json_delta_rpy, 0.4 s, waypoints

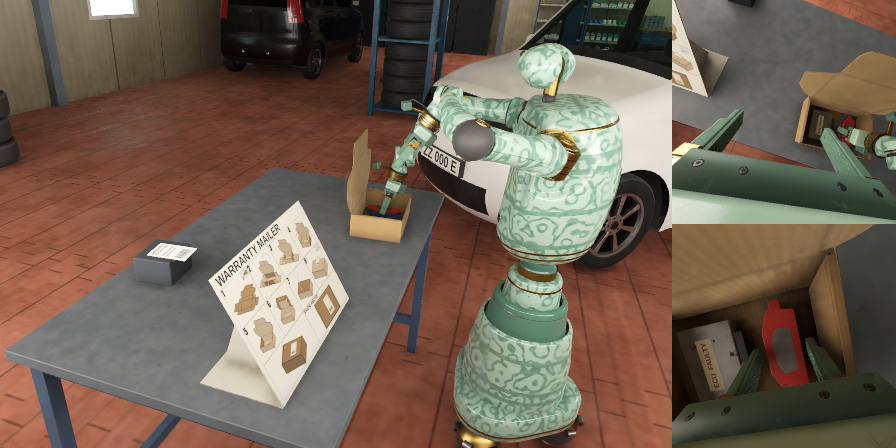R 544 -98 838, 26 0 -97, -2 -100 0, 60. L 477 183 1120, 55 4 -84, 4 -100 -2, 108. Base. Camera 330 1617 1571, 20 -88 -43, -97 -24 4

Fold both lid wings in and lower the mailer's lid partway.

{"right": {"position": {"x": -0.1, "y": -0.5, "z": 34.8}, "rotation": {"roll": -0.2, "pitch": 0.0, "yaw": 0.0}}, "left": {"position": {"x": 0.0, "y": -0.7, "z": 0.0}, "rotation": {"roll": -0.3, "pitch": 0.1, "yaw": 0.0}}, "base": {"forward": -0.4, "left": 0.0, "turn_left": 0.0}}
